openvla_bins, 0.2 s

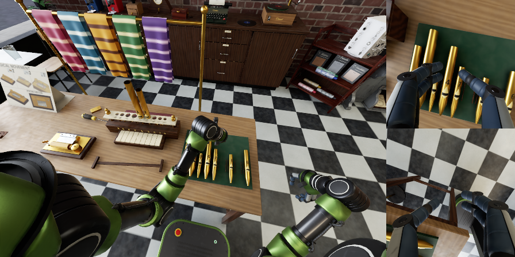R 470 278 671, 9 59 80, 24 77 -59, 39, tips 0 -29 145, 12 28 146, -12 27 146. L 98 62 762, -7 27 96, 100 9 5, 29, tips 0 24 145, 12 -22 147, -12 -22 146. Base. Head 11 52. Camera 770, 0 -62 -79

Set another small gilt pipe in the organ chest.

128 128 128 128 128 128 79 128 128 128 128 128 128 128 128 128 159 145 134 100 134 132 59 128 128 128 128 128 128 128 128 128 128 128 128 128 128
